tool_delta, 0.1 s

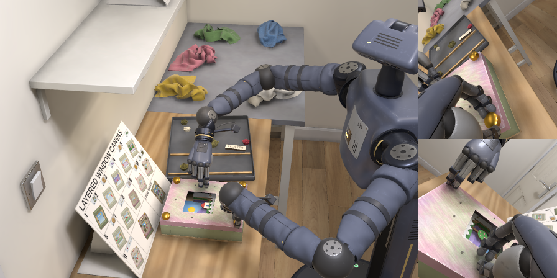R -34 1079 1248, -5 96 -27, -14 -27 -95, 3, tips 15 38 124, 24 56 125, 6 56 126, -10 40 66, -21 39 60. L 67 1080 1073, -1 100 0, -7 0 -100, 18, tips 16 -30 124, 23 -64 125, 6 -63 124, -10 -42 56, -22 -42 51. Base. Camera 1165, -1 59 81, 100 2 0

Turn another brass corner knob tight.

R500494514501501500520t497480503i500500500m500500500r500500500l500500500 L499499501500501546485t499492498i499504498m500502499r500500500l501501500 B500500500
